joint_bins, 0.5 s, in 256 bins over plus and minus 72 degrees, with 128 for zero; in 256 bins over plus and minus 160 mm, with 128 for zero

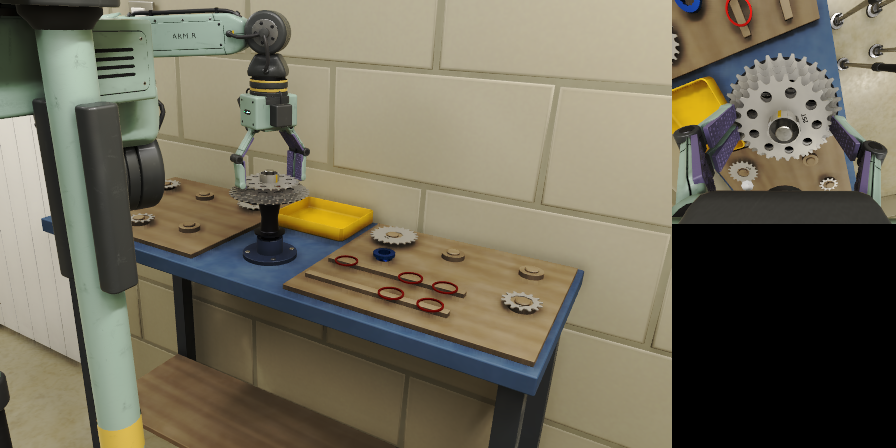R joints -71 107 70 129 -116 -94 47, 566 11 146, 0 0 -100, -94 33 0, 103. Torso joints 618. Base. Camera -208 -580 424, 81 47 -35, 51 -86 3

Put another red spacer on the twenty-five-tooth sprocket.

128 128 129 128 128 130 128 252 129 128 128 128
